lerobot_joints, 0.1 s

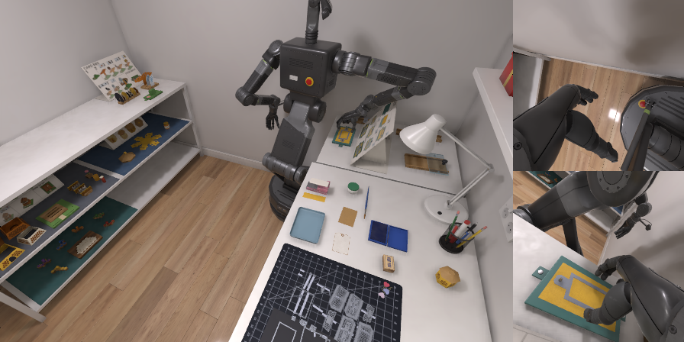R joints 62 83 -124 132 -94 29 110, 95 -234 814, -6 1 -100, -21 98 2, 64, tips 15 7 124, 24 86 125, 6 86 125, -10 41 63, -22 40 57. L joints -45 21 1 113 10 -70 73, 68 298 656, -29 -45 -85, -34 -78 53, 96, tips 15 12 123, 21 -106 124, 4 -106 125, -13 -107 122, -28 -104 102. Torso joints 361. Base. Camera -1271 -694 1710, 55 50 -67, 63 -77 -6
{"right_j1.pos": 62.1, "right_j2.pos": 82.6, "right_j3.pos": -124.0, "right_j4.pos": 132.0, "right_j5.pos": -94.0, "right_j6.pos": 28.7, "right_j7.pos": 109.9, "right_grip.pos": 67, "right_thumb_x.pos": 14.6, "right_thumb_y.pos": 6.5, "right_thumb_z.pos": 124.2, "right_index_x.pos": 23.7, "right_index_y.pos": 85.7, "right_index_z.pos": 125.4, "right_middle_x.pos": 6.4, "right_middle_y.pos": 85.9, "right_middle_z.pos": 125.3, "right_ring_x.pos": -9.9, "right_ring_y.pos": 40.9, "right_ring_z.pos": 62.9, "right_little_x.pos": -21.9, "right_little_y.pos": 40.2, "right_little_z.pos": 56.7, "left_j1.pos": -44.9, "left_j2.pos": 20.9, "left_j3.pos": 1.4, "left_j4.pos": 113.1, "left_j5.pos": 10.5, "left_j6.pos": -70.0, "left_j7.pos": 73.3, "left_grip.pos": 100, "left_thumb_x.pos": 15.1, "left_thumb_y.pos": 12.0, "left_thumb_z.pos": 123.1, "left_index_x.pos": 21.1, "left_index_y.pos": -105.6, "left_index_z.pos": 124.2, "left_middle_x.pos": 4.0, "left_middle_y.pos": -106.2, "left_middle_z.pos": 125.3, "left_ring_x.pos": -12.5, "left_ring_y.pos": -106.9, "left_ring_z.pos": 121.5, "left_little_x.pos": -28.1, "left_little_y.pos": -104.4, "left_little_z.pos": 102.2, "t1.pos": 360.8, "forward.pos": 0.0, "left.pos": 0.0, "turn_left.pos": 0.0}

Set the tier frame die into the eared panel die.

{"right_j1.pos": 62.2, "right_j2.pos": 82.5, "right_j3.pos": -123.9, "right_j4.pos": 132.0, "right_j5.pos": -93.8, "right_j6.pos": 29.2, "right_j7.pos": 110.1, "right_grip.pos": 67, "right_thumb_x.pos": 14.8, "right_thumb_y.pos": 6.8, "right_thumb_z.pos": 124.2, "right_index_x.pos": 23.7, "right_index_y.pos": 85.9, "right_index_z.pos": 125.4, "right_middle_x.pos": 6.3, "right_middle_y.pos": 85.2, "right_middle_z.pos": 125.3, "right_ring_x.pos": -9.9, "right_ring_y.pos": 40.9, "right_ring_z.pos": 64.6, "right_little_x.pos": -21.9, "right_little_y.pos": 40.2, "right_little_z.pos": 58.2, "left_j1.pos": -44.8, "left_j2.pos": 20.9, "left_j3.pos": 1.4, "left_j4.pos": 113.1, "left_j5.pos": 10.5, "left_j6.pos": -70.0, "left_j7.pos": 73.3, "left_grip.pos": 100, "left_thumb_x.pos": 15.0, "left_thumb_y.pos": 11.9, "left_thumb_z.pos": 123.1, "left_index_x.pos": 21.1, "left_index_y.pos": -105.6, "left_index_z.pos": 124.2, "left_middle_x.pos": 4.0, "left_middle_y.pos": -106.2, "left_middle_z.pos": 125.3, "left_ring_x.pos": -12.6, "left_ring_y.pos": -106.9, "left_ring_z.pos": 121.5, "left_little_x.pos": -28.2, "left_little_y.pos": -104.4, "left_little_z.pos": 102.2, "t1.pos": 360.8, "forward.pos": 0.1, "left.pos": -0.1, "turn_left.pos": 0.0}
